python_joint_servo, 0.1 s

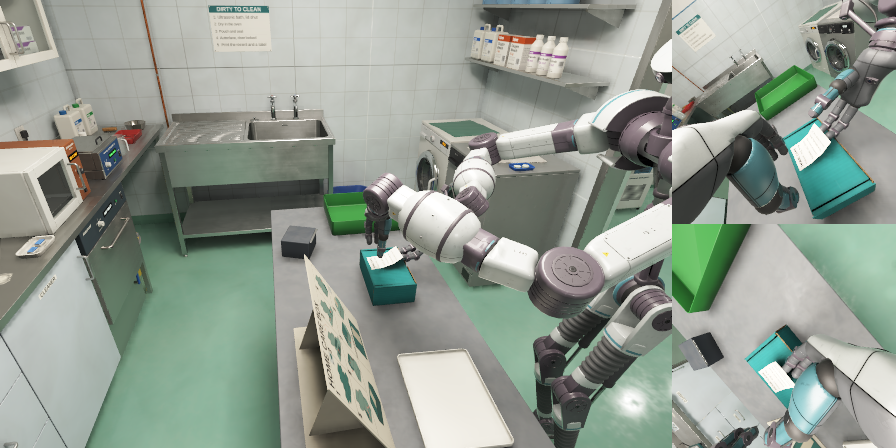R joints 69 42 -85 118 19 -66 -124, 686 -40 158, 90 42 -11, -2 -23 -97, 93, tips 21 1 153, 30 114 155, 5 114 155. L joints 75 28 -61 75 87 -73 -39, 780 53 199, -1 5 -100, -23 97 5, 57, tips 21 -20 153, 30 -97 155, 6 -98 154. Torso joints 563. Base. Camera 823 1062 843, 7 -87 -50, -100 -9 1
right.servo_j([1.205, 0.736, -1.491, 2.063, 0.339, -1.157, -2.167])
right.gripper.move(0.093)
right.move_thumb(0.021, 0.001, 0.153)
right.move_index(0.030, 0.114, 0.155)
right.move_middle(0.005, 0.114, 0.155)
left.servo_j([1.315, 0.493, -1.071, 1.303, 1.519, -1.279, -0.681])
left.gripper.move(0.057)
left.move_thumb(0.021, -0.020, 0.153)
left.move_index(0.030, -0.097, 0.155)
left.move_middle(0.006, -0.098, 0.154)
torso.move(0.563)
base.move(0.000, 0.000, 0.000)

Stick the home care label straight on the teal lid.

right.move_thumb(0.021, 0.002, 0.153)
right.move_index(0.030, 0.115, 0.155)
right.move_middle(0.006, 0.114, 0.154)
left.servo_j([1.299, 0.475, -1.073, 1.300, 1.502, -1.252, -0.677])
left.gripper.move(0.050)
left.move_thumb(0.021, -0.024, 0.153)
left.move_index(0.030, -0.092, 0.155)
left.move_middle(0.006, -0.093, 0.154)
